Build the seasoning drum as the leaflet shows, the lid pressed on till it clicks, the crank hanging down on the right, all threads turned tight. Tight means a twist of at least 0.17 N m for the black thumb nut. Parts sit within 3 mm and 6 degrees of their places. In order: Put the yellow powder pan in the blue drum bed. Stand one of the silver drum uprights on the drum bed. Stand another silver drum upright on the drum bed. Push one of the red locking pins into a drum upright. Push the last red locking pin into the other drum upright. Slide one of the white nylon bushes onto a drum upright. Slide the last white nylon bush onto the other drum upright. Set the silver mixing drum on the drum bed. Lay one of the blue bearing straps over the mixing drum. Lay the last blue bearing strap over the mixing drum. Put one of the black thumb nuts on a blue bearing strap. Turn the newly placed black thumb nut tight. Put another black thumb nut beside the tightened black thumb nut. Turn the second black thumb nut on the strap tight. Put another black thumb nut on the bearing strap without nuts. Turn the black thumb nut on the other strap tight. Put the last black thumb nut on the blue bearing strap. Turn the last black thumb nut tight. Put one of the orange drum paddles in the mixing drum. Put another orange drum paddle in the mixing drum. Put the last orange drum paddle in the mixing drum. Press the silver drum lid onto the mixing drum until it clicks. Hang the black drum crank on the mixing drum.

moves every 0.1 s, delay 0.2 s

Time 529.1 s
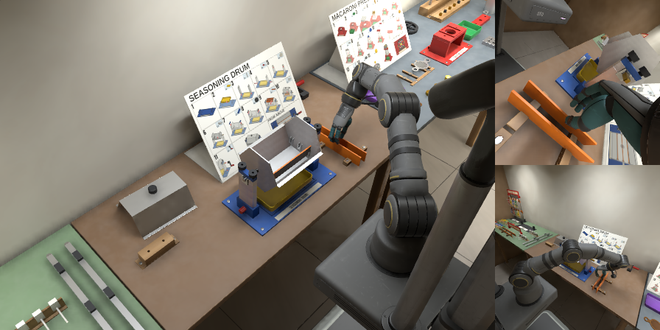C546 R574758531501600501427501431016t512525604i520554605m505554605e594685478

R499515500499500501500
R499521500
R500520500
R500515500
hold
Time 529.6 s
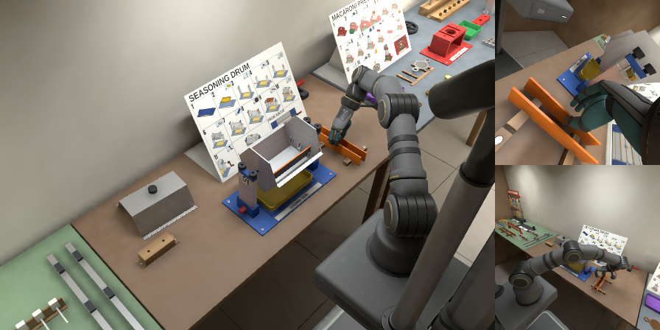C546 R574761531500600500427500431018t512524604i520555605m505554605e594687478

hold
hold
hold
Rt500502500i500498500m500498500
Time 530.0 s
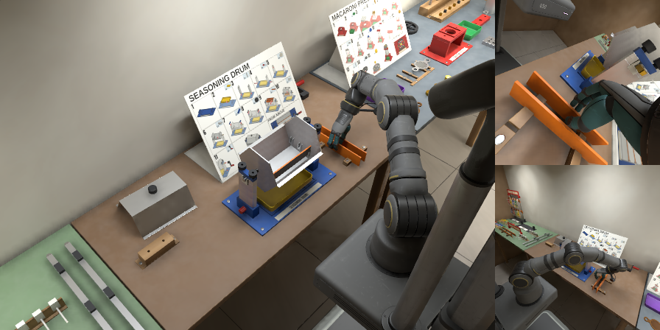C546 R574765531500600500427500431018t512524604i520555605m505555605e594689479

Rt500505500i500496500m500495500
hold
Rt500504500i500496500m500495500
Rt500504500i500496500m500495500
Rt500504500i500496500m500495500
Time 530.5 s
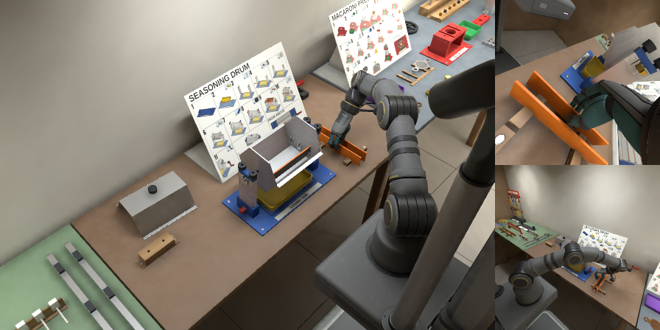C546 R574765531500600500427500431010t512528604i520551605m505550605e594689479

Rt500504500i500496500m500495500
Rt500504500i500495500m500495500
Rt500499500i500495500m500500499
Rt500502499i500498500m500498499
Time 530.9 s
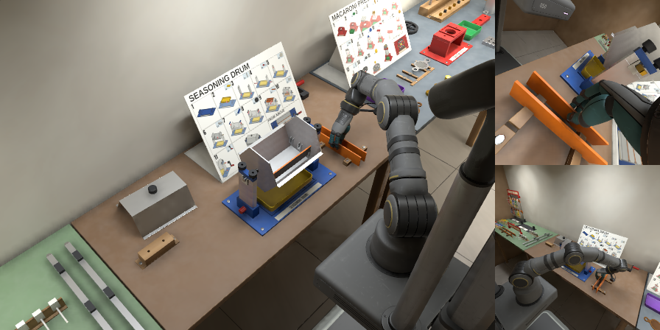C546 R574765531500600500427500431002t512531605i520547605m505545606e594689479

Rt502515494i499496497m499493496
Rt503527488i497491495m499488494
R500497500t505533482i496486493m498484491
R499486500i497486493
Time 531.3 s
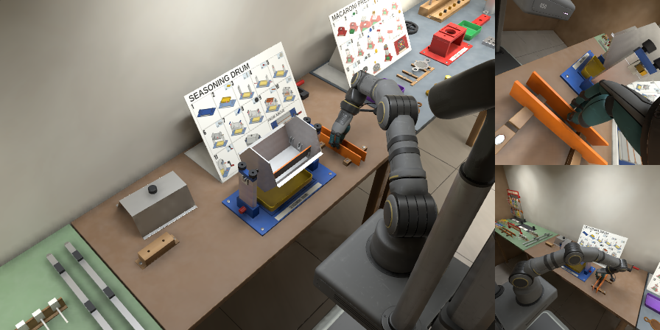C546 R574765531500600500427500431000t513532604i520545605m505544605e594689479

R498472500500501499500t504530483m496484490
R495456500501503496500m497484490
R491443499501507493500
R483435496501512488500
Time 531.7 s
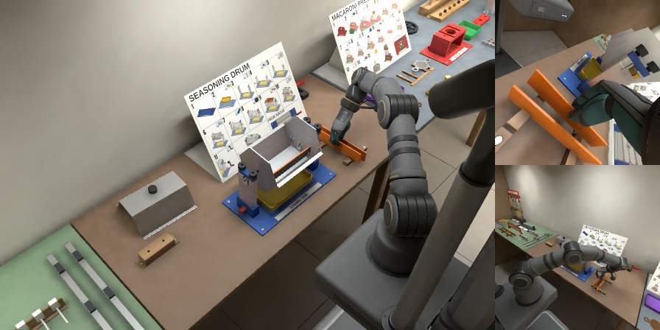C546 R574761531500600500427500432000t513534604i517545605m506544605e594688479

R476432494502517484500i500484492
R470434490503522481500
R466437488505525480500
R464441485506528482500
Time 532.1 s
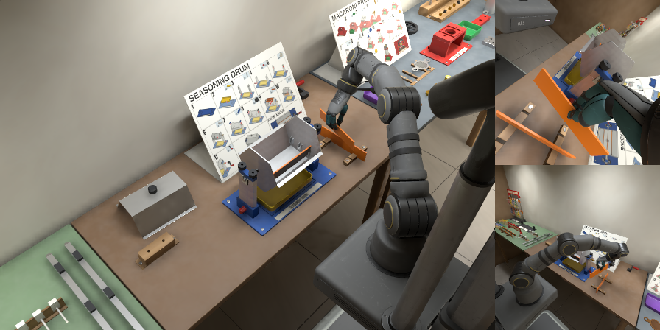C546 R569742530513599501420511441000t513534604i518545605m506543605e591678473

R462445483508530484500t502530483i497485493
R462449480509532487500
R462453478510533490500
R462457475511534494500i500483492
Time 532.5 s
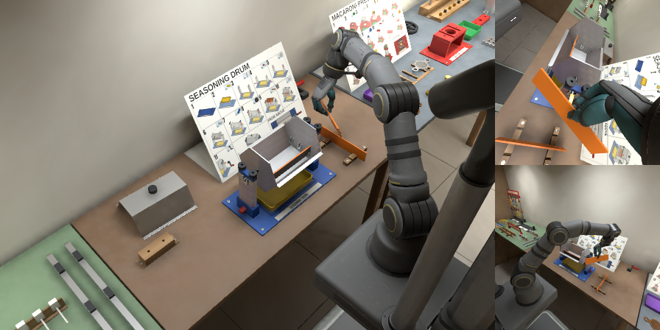C546 R559723526532595500410531468000t513534604i517546605m506543605e584667463

R462460473512534497500
R463464471512534501500
R463468469512534505500
R465473468511533509500
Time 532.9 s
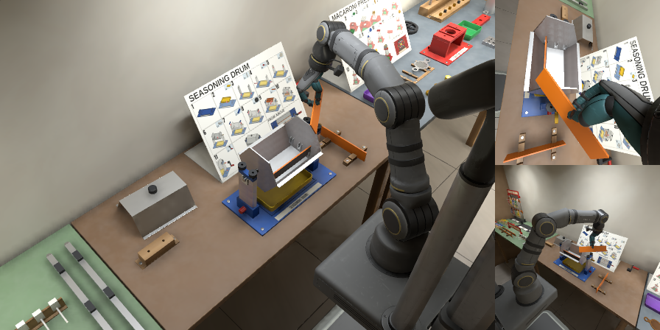C546 R547710518539592499408539505000t513534604i518546605m506543605e581658449

R466477466511532512500
R467482465510531515500t501529484i498484492m498486491
R469489464508530518500
R471499464507528521500
